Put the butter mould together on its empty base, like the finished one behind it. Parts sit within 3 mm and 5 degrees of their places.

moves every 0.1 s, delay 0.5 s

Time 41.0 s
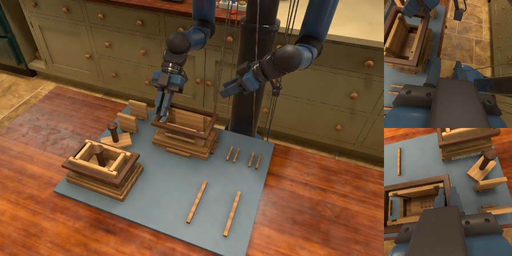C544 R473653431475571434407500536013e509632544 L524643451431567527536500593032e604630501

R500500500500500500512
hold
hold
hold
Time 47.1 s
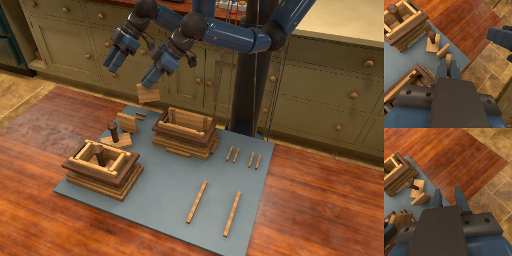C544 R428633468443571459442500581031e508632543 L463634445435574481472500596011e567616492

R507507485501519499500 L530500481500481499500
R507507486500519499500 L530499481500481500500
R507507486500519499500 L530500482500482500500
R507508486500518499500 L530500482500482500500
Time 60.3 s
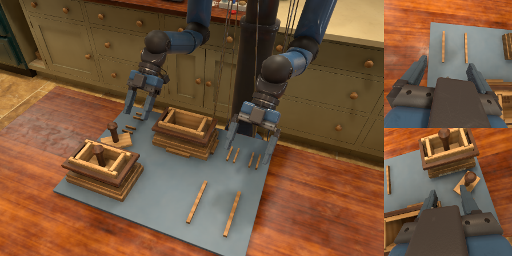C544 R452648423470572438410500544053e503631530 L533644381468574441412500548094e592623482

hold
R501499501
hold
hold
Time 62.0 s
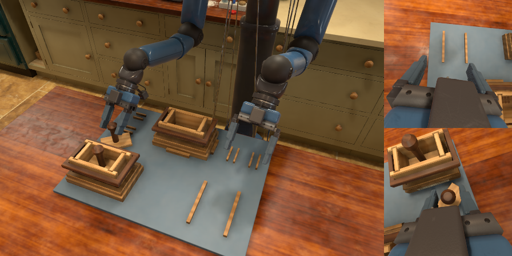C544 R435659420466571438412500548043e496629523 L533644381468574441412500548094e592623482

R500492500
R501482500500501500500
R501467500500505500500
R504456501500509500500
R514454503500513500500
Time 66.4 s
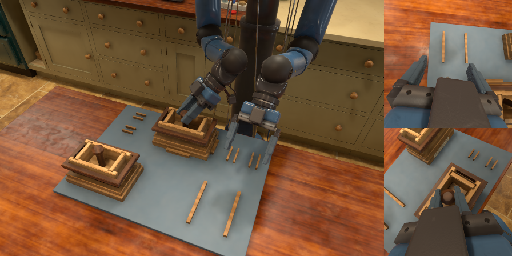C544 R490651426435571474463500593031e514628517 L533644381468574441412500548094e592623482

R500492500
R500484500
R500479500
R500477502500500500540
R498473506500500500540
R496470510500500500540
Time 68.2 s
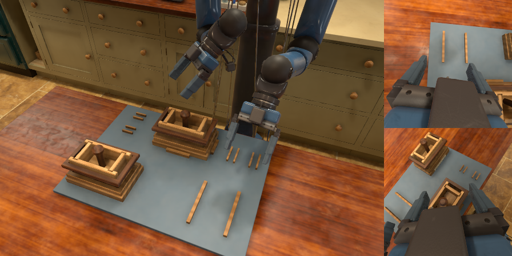C544 R488626433435571474463500593094e514627514 L533644381468574441412500548094e592623482

hold
hold
hold
hold
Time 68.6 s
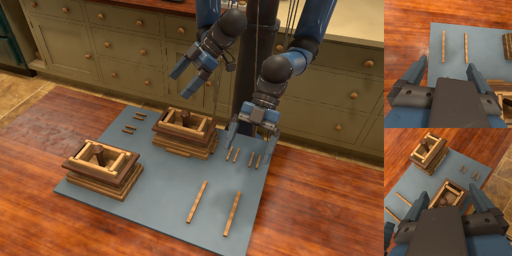C544 R488626433435571474463500593094e514627514 L533644381468574441412500548094e592623482

hold
hold
hold
hold
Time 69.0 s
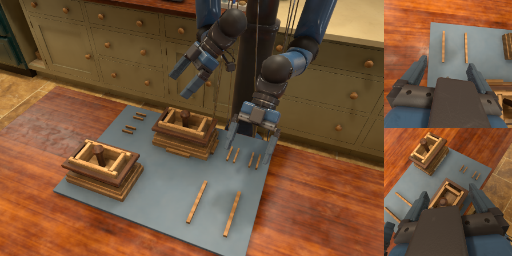C544 R488626433435571474463500593094e514627514 L533644381468574441412500548094e592623482

done
